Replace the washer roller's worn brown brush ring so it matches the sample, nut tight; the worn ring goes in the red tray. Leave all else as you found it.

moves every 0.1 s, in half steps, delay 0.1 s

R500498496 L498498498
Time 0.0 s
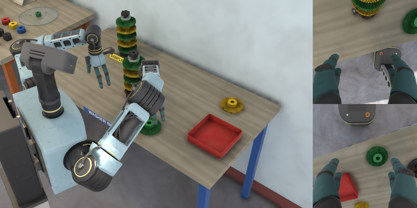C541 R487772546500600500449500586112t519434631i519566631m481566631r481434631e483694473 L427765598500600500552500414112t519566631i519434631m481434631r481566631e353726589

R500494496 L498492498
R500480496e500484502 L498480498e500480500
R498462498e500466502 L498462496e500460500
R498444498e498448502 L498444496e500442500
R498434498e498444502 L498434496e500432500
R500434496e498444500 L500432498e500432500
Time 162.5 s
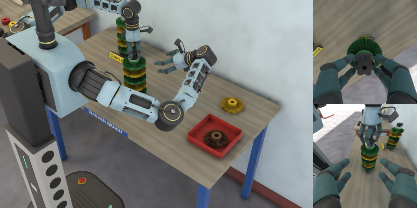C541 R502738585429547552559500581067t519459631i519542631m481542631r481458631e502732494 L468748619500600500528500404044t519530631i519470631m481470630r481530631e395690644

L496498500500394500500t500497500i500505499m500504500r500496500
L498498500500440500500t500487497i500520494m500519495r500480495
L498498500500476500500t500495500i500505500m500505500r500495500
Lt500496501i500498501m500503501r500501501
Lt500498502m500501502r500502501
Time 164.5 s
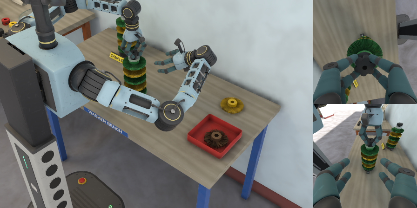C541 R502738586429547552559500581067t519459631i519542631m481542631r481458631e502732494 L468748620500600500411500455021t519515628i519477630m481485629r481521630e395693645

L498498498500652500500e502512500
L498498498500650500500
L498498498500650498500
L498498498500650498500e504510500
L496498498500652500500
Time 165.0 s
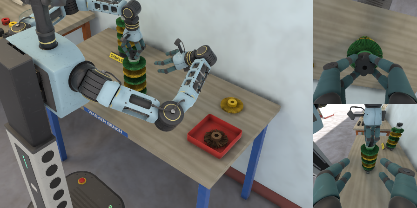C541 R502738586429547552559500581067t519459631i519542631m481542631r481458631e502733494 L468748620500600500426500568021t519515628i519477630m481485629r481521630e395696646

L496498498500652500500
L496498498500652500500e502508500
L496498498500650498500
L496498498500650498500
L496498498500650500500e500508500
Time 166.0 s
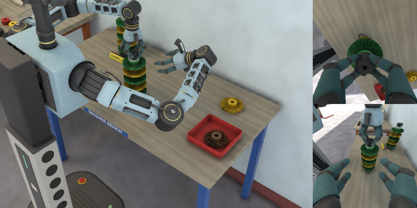C541 R502738585429547552559500581067t519459631i519542631m481542631r481458631e502732494 L468749619500600500595500530021t519515628i519477630m481485629r481521630e396700646

L496498500500584500500t500501500i500499500m500499500r500499500
L498498500500540500500t500502500i500498500m500498500r500502500
Lt500504500i500496500m500496500r500504500
Lt500510501i500493500m500489501r500508500
Lt499514502i500492500m500486501r500509500
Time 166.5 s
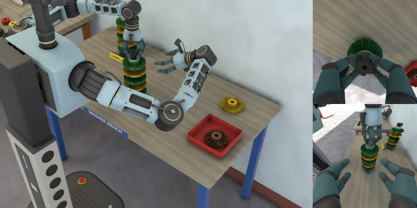C541 R502738585429547552559500581067t519459631i519542631m481542631r481458631e502732494 L468749620500600500598500482028t519517628i519474631m481482629r481525631e396700646

Lt499515502i500496500m500485501r500505500
Lt499508501i500500501m500491501r500501500
L496498500500492500500t500501501m500498501
L496498500500452500500e498496500
L496498500500406500500i500501500
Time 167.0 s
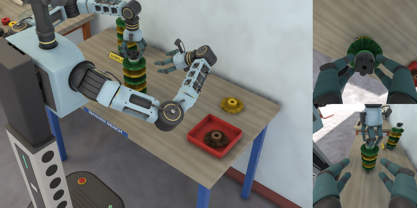C541 R502738585429547552559500581067t519459631i519542631m481542631r481458631e502732494 L468748619500600500599500485046t518531631i519470631m481468631r481531631e396700646

L496500500500370500500e502492498
L496500500500356500500
L496500500500352500500
L498498500500352500500e500492498
L498498500500352500500
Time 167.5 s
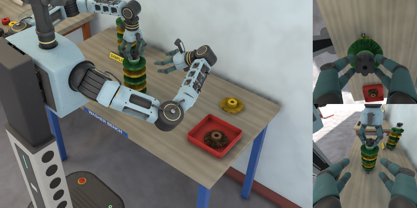C541 R502738585429547552559500581067t519459631i519542631m481542631r481458631e502732494 L468749619500600500571500571044t519530631i519470631m481470631r481530631e396699646

L498498500500352500500
L496498500500352500500e500490498
L496500500500352500500
L496498500500352500500
L498498500500352500500e498488498
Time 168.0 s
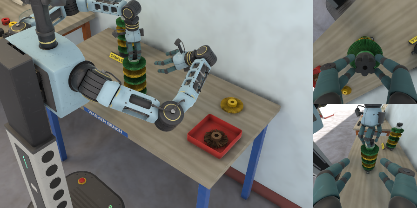C541 R502738585429547552559500581067t519459631i519542631m481542631r481458631e502732494 L468749619500600500470500596044t519530631i519470631m481470631r481530631e396697646

L498498500500352500500
L498500500500352498500
L496500500500352500500
L496498500500352498500e500490498
L496498500498352500500
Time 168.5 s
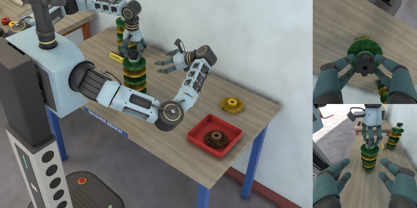C541 R502738585429547552559500581067t519459631i519542631m481542631r481458631e502732494 L468749619500600500402500518044t519530631i519470631m481470631r481530631e396695646

L496498500500352498500e498484498
L496500500500352500500
L496498500500352500500
L498498500500352500500e498486496
L498500500500352498500
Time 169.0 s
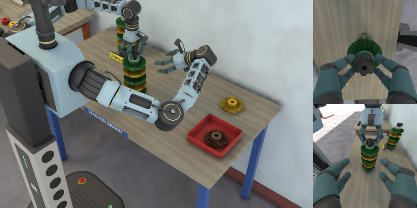C541 R502738585429547552559500581067t519459631i519542631m481542631r481458631e502732494 L468748619500600500447500415044t519530631i519470631m481470631r481530631e395692645

L498500500500352500500
L496498500500360500500t500494500i500506500m500506500r500494500e500488496
L496498500500398500500t500497499i500505499m500505499r500496499
L496498500500442498500t500487496i500520494m500520494r500481495
Lt500495500i500505500m500505500r500496500
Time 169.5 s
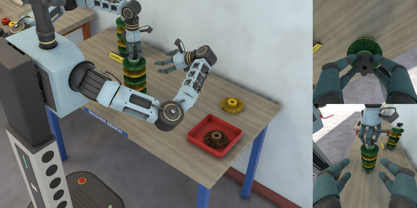C541 R502738585429547552559500581067t519459631i519542631m481542631r481458631e502732494 L468748619500600500528500404036t519526631i519474631m481474631r481526630e395690644

L496498500500494500500i500498501m500503501r500502501
L498498498500498500500t500499502m500494502
Lt500494498i500513496m500510497r500488497
Lt500483493i500530488m500527488r500471489
L496500500t500481491i500535484m500532484r500467485
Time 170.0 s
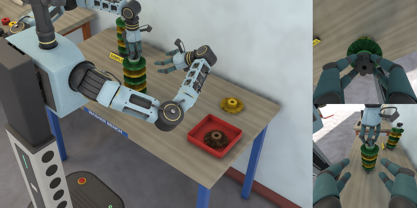C541 R502738585429547552559500581067t519459631i519542631m481542631r481458631e502732494 L468748619500600500534500406026t519518630i519476631m481480630r481523630e395689644

L496498500500526500500t500481490i500538479m500533481r500463480
L496498500500568500500t500479489i500541475m500534478r500460476e502506500
L496498500500608500500t499478488i500542473m500535477r500458474
L496498500500630498500t499479489i500542474
L498498498500638498500e504514502
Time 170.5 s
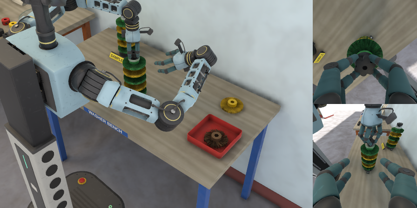C541 R502738585429547552559500581067t519459631i519542631m481542631r481458631e502733494 L468749620500600500494500400021t519515628i519478630m481485629r481522630e395690645

L496498500500640500500
L498498498500640500500
L498498500500640500500e500512502
L496498500500640500500
L496498500500640500500
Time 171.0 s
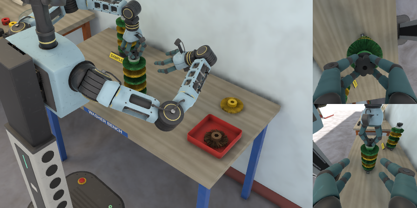C541 R502738586429547552559500581067t519459631i519542631m481542631r481458631e502732494 L468749620500600500412500453021t519515628i519478630m481485629r481522630e395693645

L498498500500640500500e500512502
L498498500498640500500
L496498500500640500500
L498498500500638500500e502508500
L498498500500628500500
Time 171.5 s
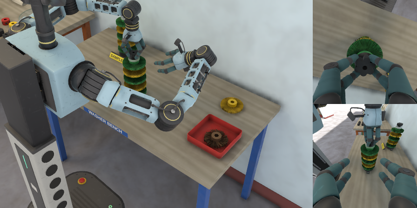C541 R502738585429547552559500581067t519459631i519542631m481542631r481458631e502732494 L468749620500600500419500559021t519515628i519478630m481485629r481522630e395696646

L498498500500608500500
L496498500500588500500
L498498500500578500500
L498498500500574500500e502502498
L498498500500574500500
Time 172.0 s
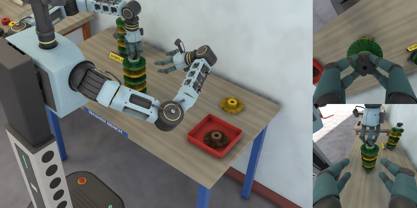C541 R502738585429547552559500581067t519459631i519542631m481542631r481458631e502732494 L468749620500600500470500595021t519515628i519478630m481485629r481522630e396697646

L498498500500574500500
L498498500500574500500
L498498500500574500500
L498498500500574500500e500502500
L498498500500574500500
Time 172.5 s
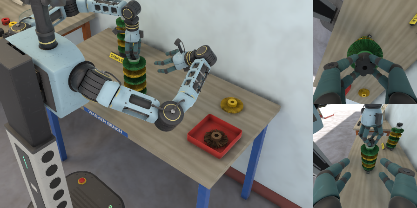C541 R502738585429547552559500581067t519459631i519542631m481542631r481458631e502733494 L468749620500600500528500596021t519515628i519478630m481485629r481522630e396699646

L498498500500576500500
L498498500500576500500
L498498500500576500500
L498498500500574500500e502500498
L498498500500574500500
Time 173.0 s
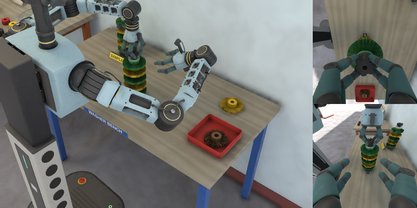C541 R502738585429547552559500581067t519459631i519542631m481542631r481458631e502732494 L468749620500600500570500571020t519515628i519478630m481486629r481522630e396699646

L496498500500566500500t499480490i500543473m500532479
L496496502500552498500
L498496502500538498500t497483492m500528482r500469481
L498496502500530498500t497484493i500539477m500526484r500472483
L498496502500528498500t497486493i501538478m501524485r501473484
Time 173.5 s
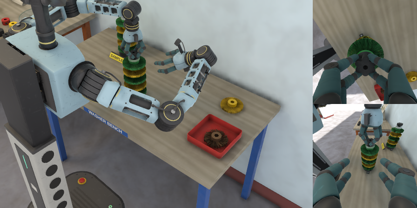C541 R502738585429547552559500581067t519459631i519542631m481542631r481458631e502733494 L467749619499600500592501539018t521513627i519479630m481490628r481514628e396700646

L498496502500526498500t497486494i501537479m501523486r501474485
L498500500500494500500t496487494i501536480m501522486r501475485
Li501536480m501522487r501475485
hold
Li501536480m501522487r501475486
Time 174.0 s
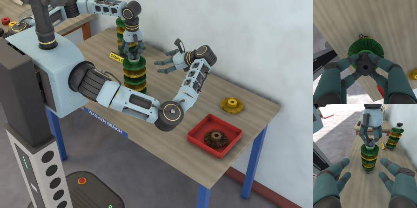C541 R502738585429547552559500581067t519459631i519542631m481542631r481458631e502732494 L467749619499600500594501535019t521514628i519479630m481490628r481514628e396700646

Li501536480m501522487r501475486
Lt496489495i501532484m502517490r502480489
L498498502500498498500t496493497i502527488m502512494r502485493
Lt499496499i501517494m501507497r501491497
L498500502500498496500t500498499i500504499m500502499r500498499
L498496502500498498500t500501500i500499500m500499500r500501500
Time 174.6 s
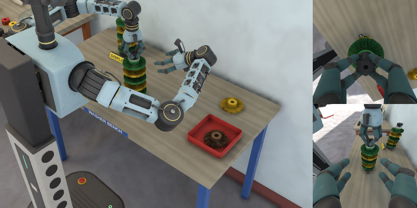C541 R502738585429547552559500581067t519459631i519542631m481542631r481458631e502733494 L467749619500600500594500534020t521515628i519479630m481489628r481514628e396700646

L498486502t500503500i500497500m500496500r500504500
L496472504t499507501i500494500m500490501r500508501
L492450506t499517502i500487500m500479502r500519503
L482438513t499520502i500486500m500476502r500522503
L461442529t497517501i500494500m500479501r500520502
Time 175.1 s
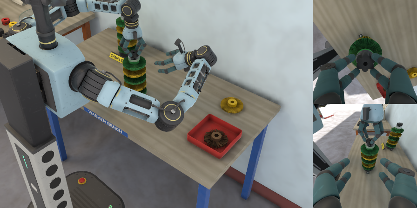C541 R502738585429547552559500581067t519459631i519542631m481542631r481458631e502733494 L467744619500600500594500535041t521526630i519469631m481476630r481524630e396699646

L441458546500498500500t498505501i500500501m500493501r500507501e443482532
L418472565t498499500i500503500m500501500r500499500e421490544
L406478577t499496500e407494545
L406482577m500503500
L416484565i500501500
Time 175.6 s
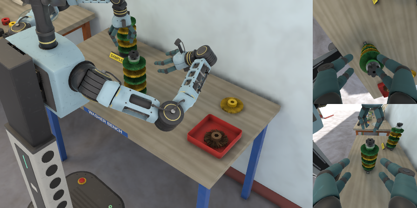C541 R502738586429547552559500581067t519459631i519542631m481542631r481458631e502732494 L453736631501600500593499536051t518534631i519466631m481466631r481534631e383695653

L436488548
L459494531
L478498515
hold
hold
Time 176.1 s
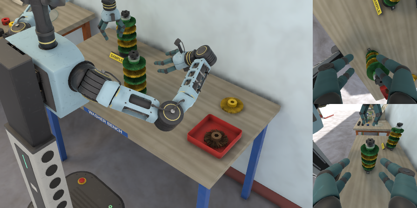C541 R502738586429547552559500581067t519459631i519542631m481542631r481458631e502733494 L443734639501600500593499536050t518533631i519467631m481467631r481533631e370696657

L498498500
hold
hold
hold
hold
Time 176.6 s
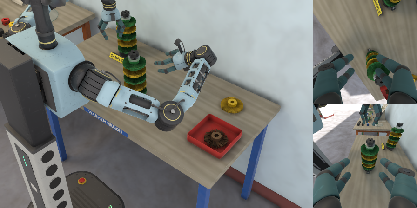C541 R502738586429547552559500581067t519459631i519542631m481542631r481458631e502733494 L443734639500600500593500536050t518533631i519467631m481467631r481533631e370696657

hold
hold
hold
hold
hold
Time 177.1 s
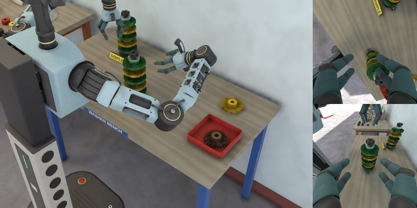C541 R502738586429547552559500581067t519459631i519542631m481542631r481458631e502733494 L443734639500600500593500536050t518533631i519467631m481467631r481533631e370696657

done
